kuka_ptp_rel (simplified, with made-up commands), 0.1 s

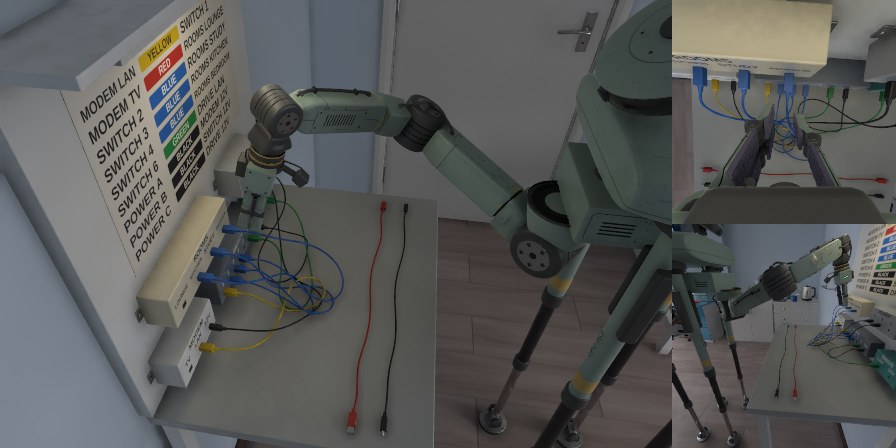R joints 39 111 -72 82 98 -99 44, 815 58 258, 28 2 -96, 6 -100 0, 24. Torso joints 602. Base. Camera 530 758 894, 12 -74 -67, -99 -16 0

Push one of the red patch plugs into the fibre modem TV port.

PTP_REL {A1 0.61, A2 -0.32, A3 1.16, A4 2.81, A5 0.98, A6 0.00, A7 -0.96}
